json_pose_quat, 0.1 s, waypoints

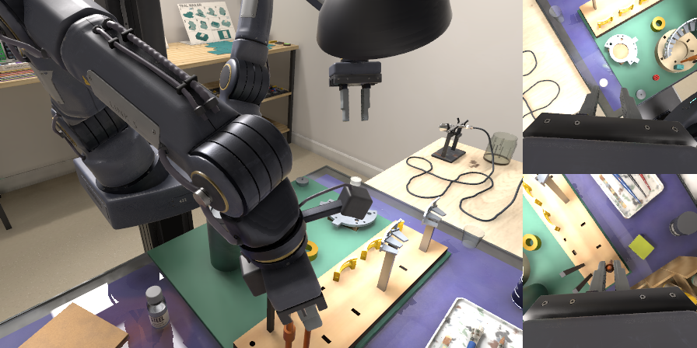R 628 -144 137, 17 29 -94, 87 -50 0, 13. L 359 301 199, 35 -24 -91, -57 -82 0, 35. Base. Camera 795 -361 488, -66 56 -51, 65 76 0
{"right": {"position": [0.628, -0.144, 0.137], "rotation": [0.086, -0.853, -0.492, -0.150], "gripper": 0.013}, "left": {"position": [0.359, 0.301, 0.199], "rotation": [0.064, 0.931, -0.295, 0.208], "gripper": 0.035}, "base": [0.000, 0.000, 0.000]}

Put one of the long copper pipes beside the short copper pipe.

{"right": {"position": [0.628, -0.144, 0.143], "rotation": [0.085, -0.853, -0.493, -0.150], "gripper": 0.009}, "base": [0.000, 0.000, 0.001]}
